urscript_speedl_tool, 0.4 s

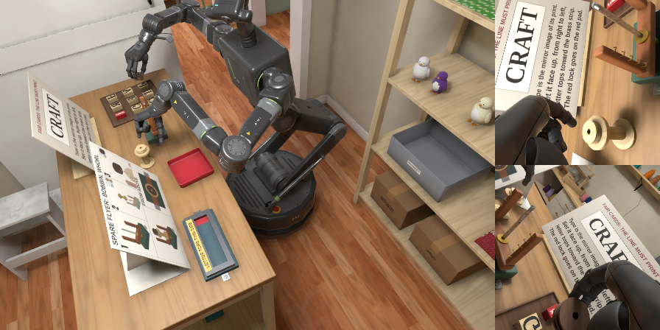R -545 869 1314, -30 93 -20, -39 -31 -86, 36, tips 15 21 124, 24 73 125, 5 71 125, -10 43 56, -22 42 51. L -430 892 943, -14 91 -39, 94 0 -35, 54, tips 15 0 125, 15 -94 125, 6 -44 75, -10 -40 66, -21 -39 60. Base. Camera 1852, -6 75 66, 100 8 0

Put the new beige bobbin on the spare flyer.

speedl(in_tool([-0.001, -0.001, 0.001, 0.00, 0.00, 0.00]), a=5) # right
rq_move(201) # right
set_thumb([0.000, 0.000, 0.000]) # right
set_index([0.000, 0.000, 0.000]) # right
set_middle([0.000, 0.000, 0.000]) # right
set_ring([0.000, 0.000, 0.000]) # right
set_little([0.000, 0.000, 0.000]) # right
speedl(in_tool([-0.018, -0.099, 0.032, -0.19, 0.00, -0.40]), a=5) # left
rq_move(111) # left
set_thumb([0.000, 0.000, 0.000]) # left
set_index([0.000, 0.000, 0.000]) # left
set_middle([0.000, 0.000, 0.000]) # left
set_ring([0.000, 0.000, 0.000]) # left
set_little([0.000, 0.000, 0.000]) # left
set_base([0.000, 0.000, 0.000])
